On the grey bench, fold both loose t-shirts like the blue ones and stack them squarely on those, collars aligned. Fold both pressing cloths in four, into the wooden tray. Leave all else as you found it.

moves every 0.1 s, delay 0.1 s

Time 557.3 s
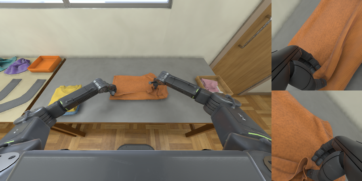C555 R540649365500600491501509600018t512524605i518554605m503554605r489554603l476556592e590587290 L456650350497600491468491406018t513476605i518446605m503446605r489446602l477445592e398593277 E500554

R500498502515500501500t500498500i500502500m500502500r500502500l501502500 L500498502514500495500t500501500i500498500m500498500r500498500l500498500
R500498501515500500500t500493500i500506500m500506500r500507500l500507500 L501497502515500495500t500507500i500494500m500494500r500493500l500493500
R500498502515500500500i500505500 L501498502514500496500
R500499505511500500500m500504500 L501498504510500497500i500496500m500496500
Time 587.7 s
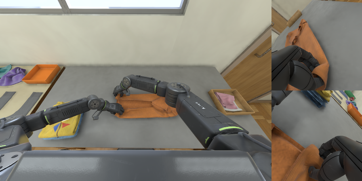C555 R468652345504600500400504506013t514530602i518554604m503559604r489558602l477559591e546584304 L469652309507600501400507495012t514467601i518444604m503441604r489442603l476440592e387587267 E500554

R504499499t500507498i500495499m500495499r500495500l500495500 L503500499t500496499i500505499m500504500l500504500
R505499499500500502500i500495499m500496499r500496500l500496500 L503500499500500500500t500496499i500505499m500504500r500504500l500504500
R504499499t500506499i500495499m500496500r500497500 L503500500t500496499l500503500
R504499499500500502500i499494499r500497500l500498500 L504500500500500499500t500496499i499505499m500503500r500503500l500503500
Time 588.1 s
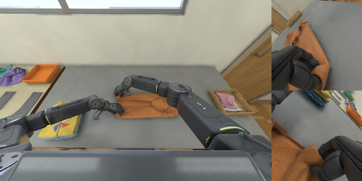C555 R469652345501600500400501506006t514534601i518552604m503554604r489552602l477553591e548585303 L470652308508600501400508495004t514464601i518448604m503446604r489447603l477445592e387587267 E500554

R504499499t501506499m500496500l500498500 L504500500t501495499m500503500r500503500
R504500499t501507498i499493498r500497500l500497500 L504500499t501494498i499505499m500503500l500502500
R504500499500500502500i500492498m500496499r500497500l500497500 L504500499i500505499l500502500
R504500499t501508497m501496499l500497500 L504500499t501493498i500506499m500502500r500502499l500502500
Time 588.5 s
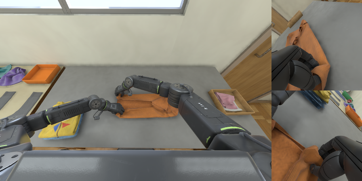C555 R470652345500600500400500506004t514535602i517551605m503552605r489549603l477550591e549585303 L471652309509600501401509495003t513464601i517449604m503449604r489450603l477448592e388587268 E500554

R504500499500500502500i500491498m501496499r500498500 Lm500502500l500502500
Rt501509497m500495499 L503500499500500499500t501492497i500507498r500502500
R502500499500500502500i500491497r500498499l500499500 Lm500503500r500502500l500502500
Ri500490497l500498500 Lt501491497i500508498
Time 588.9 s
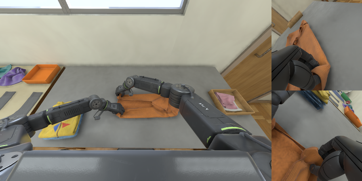C555 R471652345498600500400498506003t514535602i518551605m503551605r489547603l477548591e551586303 L471652309509600501401509495002t513464602i517449605m503450604r489451602l477450592e388588268 E500554

Rt501510496m501495498r500498500
Lr500501500l500501500
Rt500511496r500498500 Lt501490496i499509497m500503499r500502500l500502500
Rm500495498
Ri499490496l500499500
Ri499489496m500494498 Li500509497
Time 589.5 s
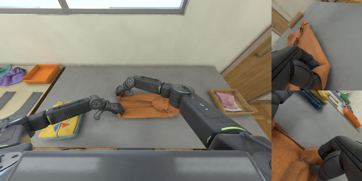C555 R471652345497600500400497507003t514535602i518550605m504550605r489545603l476546591e551586303 L472652309510600501401510495001t513464602i517449605m503451604r489454602l477453592e388588268 E500554

Lt501489496
hold
Rr501499500 Lr500501500
Lm500504499
R502498498 L501498500i500510497
R502494498 L501495500500500501500
R502490499 L502490499500500502500r500501500l500501500
R502486499 L502486499500500503500t501488495
R502483499 L503483499500500503500r500502500
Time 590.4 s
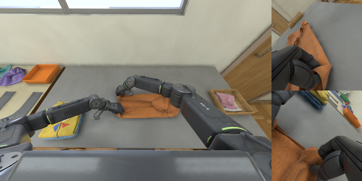C555 R471651345497600500400497507003t514535602i518550605m504549605r490545603l476546591e552586303 L472651309509600501401509495001t514464603i518450605m503452604r489454602l477453592e388587268 E500554

R503481499 L504481499500500503500i499510496
R505479499 L505480499500500503500
R506478499 L506479499499500504500m501504499
R508477499t500512495 L508477499499500504500
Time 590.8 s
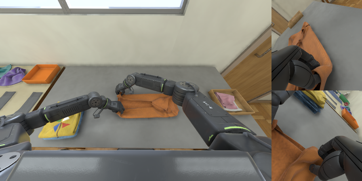C555 R472645345497600500400497507003t514535602i518550605m504549605r490544603l476546591e555583304 L472645309505600501400505495001t514464603i518450605m503452604r489456603l477454592e387585269 E500554

R509476499e513486505 L510476499500500504500e503493512
R511475499500499501500 L512475499500500503500
R513475499 L513475499500500503500l500501500
R516475498 L515476499500500503500
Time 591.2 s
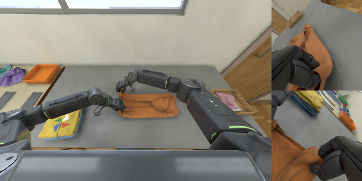C555 R474638345497600500400497506003t514535602i518550605m504549605r490544603l476546591e559579306 L475638308501600500400501495001t514464603i518450605m504452605r489456603l477454592e388584272 E500554

R518475498500499501500 L517476499500500504500
R518477498500499502500 L519477499499500504500
R519478499 L519478499500500504500
R520480499500499502500 L520480499500500503500t501487495
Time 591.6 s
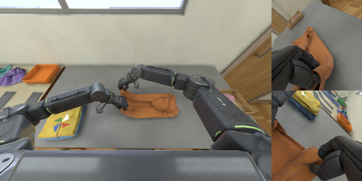C555 R479630345496600500400496505002t514535602i518550605m504549605r490544603l476546591e566575306 L480630308497600500400497495001t514465603i518450605m504452605r489456603l476455592e391583278 E500554

R520482499500499503500 L520482499500500503500
R520484499500499503500 L520483499500500504500
R521486499500499504500 L520485499500500504500i499511496
R521487499 L521486499500500504500
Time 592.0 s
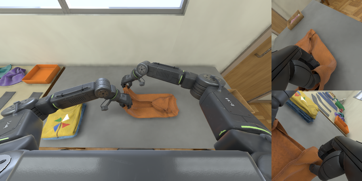C555 R485624345493600501400493504002t514535602i518551605m504549605r490544603l476546591e573573305 L486624308493600500400493494001t514464603i518450605m504452605r489456603l476455592e396583284 E500554

R521489499500500503500e519496494 L521488498500500503500e520496521
R519490498499500503500e518496495 L520490499500500503500e519492521
R519491499500499503500 L518492499500500503500e517489520
R517493499500499503500 L516493499e515488518
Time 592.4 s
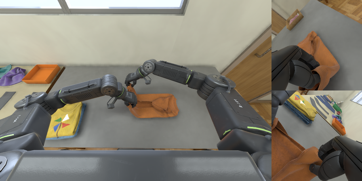C555 R493619345489599501401489504002t514535602i518551606m504549605r490544603l476546591e581572302 L493619308489599500401489494001t514464603i517450605m504452605r489456603l476455592e404581292 E500554

R515494499 L514494498500500502500e514490515
R511496498500500502500 L511495498e511492511
hold
hold
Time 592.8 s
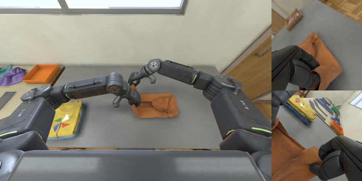C555 R497618344486599501401486503002t514535602i518551606m504549605r490544603l476546591e585572301 L497618308486599499401486495001t514464603i517450605m504452605r489456603l476455592e408578296 E500554

hold
hold
hold
B500499500
B500492500
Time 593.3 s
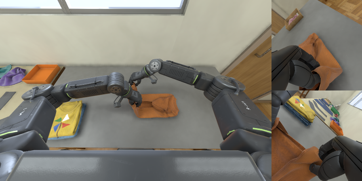C555 R498618344486599501401486503002t514535602i518551606m504549605r490544603l476546591e585572300 L498618308486599499401486495001t514464603i517450605m504452605r489456603l476455592e408578296 E500554

B500478500
B500463500
B500452499
L506500499500500501500 B499445498
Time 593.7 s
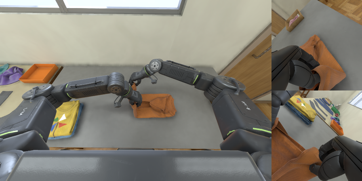C555 R499618344486599501401486503002t514535602i518551606m504549605r490544603l476546591e588572300 L499618308487599499401487495001t514464603i517450605m504452605r489456603l476455592e411578297 E500554

B499444499
B500448499
R497499499 B500456499
B500468500
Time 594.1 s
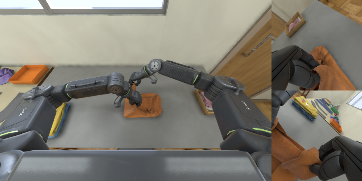C555 R497618345485599501401485503002t514535602i518551606m504549605r490544603l476546591e586572301 L497618308486599499401486495001t514464603i517450605m504452605r489456603l476455592e409578297 E500554

B500484500
L496499499
hold
hold
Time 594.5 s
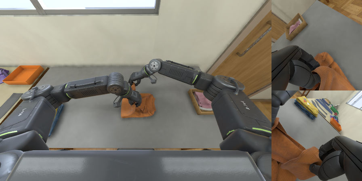C555 R497618345486599501401486503002t514535602i518551606m504549605r490544603l476546591e584572301 L497618308486599499401486495001t514464603i517450605m504452605r489456603l476455592e407578296 E500554

hold
hold
hold
hold
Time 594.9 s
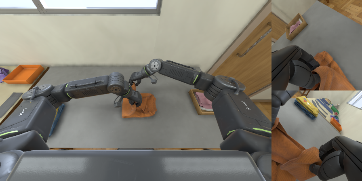C555 R497618345486599501401486503002t514535602i518551606m504549605r490544603l476546591e585572300 L498618308486599499401486495001t514464603i517450605m504452605r489456603l476455592e408578296 E500554

hold
R503501499500500501500 L503502499500500501500
R507504499500500502500 L507504499500500502500e508496507
R512507499500499503500 L511507499500500503500e514493511
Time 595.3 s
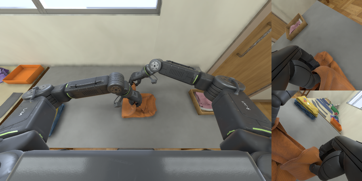C555 R498618345485599501401485503002t514535602i518551606m504549605r490544603l476546591e586572300 L498618308486599499401486495001t514464603i517450605m504452605r489456603l476455592e409578297 E500554

R514509499500499504500 L513509499500500504500e516493512
R516511499500499504500 L515510499500500504500
R517512499500499505500 L517512500500500505500
R518514499500499505500 L518514499500500505500e525498513
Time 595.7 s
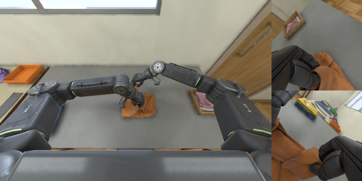C555 R502621344482598500402482502002t514535602i518551606m504549605r490544603l476546591e588575298 L502621308482598499402482495001t514464603i517450605m504452605r489456603l476455592e413577300 E500554

R518516499500499506500 L518515500500499506500e526494514
R519517499500499506500 L518517499500499506500e527495513
R519518499500499506500 L518518499500500506500
R518519499500499506500 L517519499500500506500m500504498
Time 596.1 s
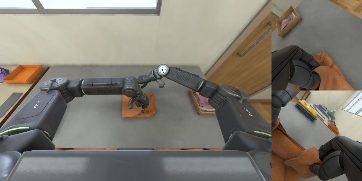C555 R508626345474597500403474501002t514535602i518551606m504549605r490544603l476546591e592580293 L508627308474597498404474494001t514465603i517450605m504452605r489456603l476455592e424576305 E500554

R517520499500499506500 L516519499500500506500e528499508
R516520499500500506500 L515519499500500506500e527495508
R515520499500500505500 L515519499500500505500e526496507
R514519499500500505500 L514519499500500505500
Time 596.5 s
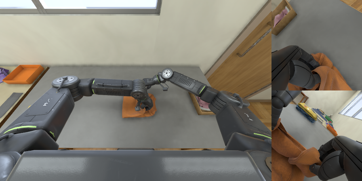C555 R513632344468595500405468500002t514535602i518551606m504549605r490544603l476546591e593584289 L513632308468595498405468494001t514465603i517450605m504453605r489456603l477455592e430576307 E500554

R513519498500499505500 L512519499500500505500
R511518499501499504500 L510518499500500504500
R509517498501499504500 L508516499500500504500
R507514499500500503500 L507514499500500503500
